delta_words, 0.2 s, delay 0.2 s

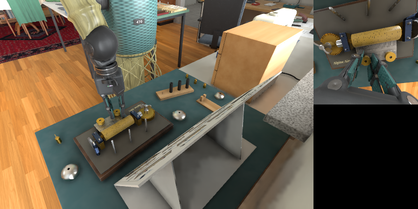R -143 394 430, 1 100 -1, -96 1 -27, 22. Base. Camera 470, 0 65 76, 100 1 0

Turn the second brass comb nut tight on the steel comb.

R right 1 tipaway 1 cw 35 close 9 B500500500
